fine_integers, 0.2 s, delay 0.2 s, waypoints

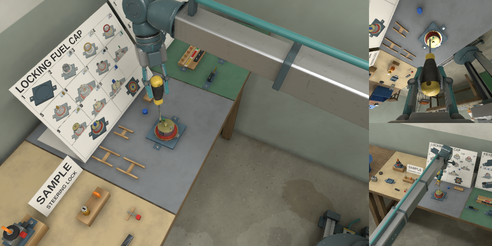R 808 -400 206, -10 31 -95, -95 -31 0, 32. Base. Camera 748 157 828, -2 -58 -81, -100 2 1
80837,-39965,20604,-23674,17097,3962,3206,0,0,0

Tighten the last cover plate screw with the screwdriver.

81264,-40058,20400,-11643,25869,1911,1973,28,65,-4
